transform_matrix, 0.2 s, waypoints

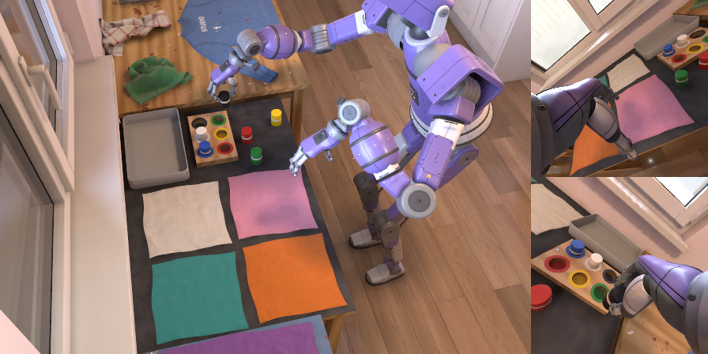R 593 -312 102, -1 0 -100, 100 0 -1, 32, tips 15 23 124, 24 70 125, 6 71 125, -10 42 57. L 427 130 181, 0 0 -100, -100 0 0, 96, tips 15 12 123, 21 -106 124, 4 -106 125, -12 -107 122. Base. Camera 840 1077 1392, -17 -60 -78, -96 28 -1
right matrix: 0.000 1.000 -0.007 0.593 1.000 0.000 0.002 -0.312 0.002 -0.007 -1.000 0.102; gripper: 0.032; thumb: 0.015 0.023 0.124; index: 0.024 0.070 0.125; middle: 0.006 0.071 0.125; ring: -0.010 0.042 0.057
left matrix: 0.001 -1.000 0.000 0.427 -1.000 -0.001 0.001 0.130 -0.001 0.000 -1.000 0.181; gripper: 0.096; thumb: 0.015 0.012 0.123; index: 0.021 -0.106 0.124; middle: 0.004 -0.106 0.125; ring: -0.012 -0.107 0.122
base: 0.000 0.000 0.000

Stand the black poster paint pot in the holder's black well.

right matrix: 0.000 1.000 0.000 0.634 1.000 0.000 0.000 -0.306 0.000 0.000 -1.000 0.103; gripper: 0.018; thumb: 0.016 0.030 0.123; index: 0.023 0.067 0.125; middle: 0.006 0.068 0.124; ring: -0.010 0.042 0.058
left matrix: 0.001 -1.000 0.000 0.427 -1.000 -0.001 0.000 0.130 0.000 0.000 -1.000 0.181
